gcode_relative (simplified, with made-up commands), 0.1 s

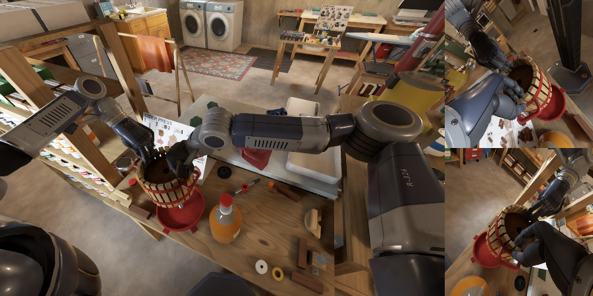R 395 165 1135, 0 -1 -100, 29 96 -1, 7, tips 15 35 125, 23 56 126, 7 56 125, -10 43 56, -22 42 51. L 441 313 1134, 0 -1 -100, 29 96 -1, 7, tips 16 -35 124, 25 -57 125, 5 -57 125, -10 -43 56, -22 -42 51. Base. Camera 115 13 1573, 67 8 -74, 12 -99 0

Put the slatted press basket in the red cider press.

T1 G91 G1 X-0.4 Y0.0 Z-19.7 A0.0 B0.0 C0.0 S0.0
T2 G91 G1 X0.7 Y0.1 Z-20.2 A0.0 B0.0 C0.0 S0.0
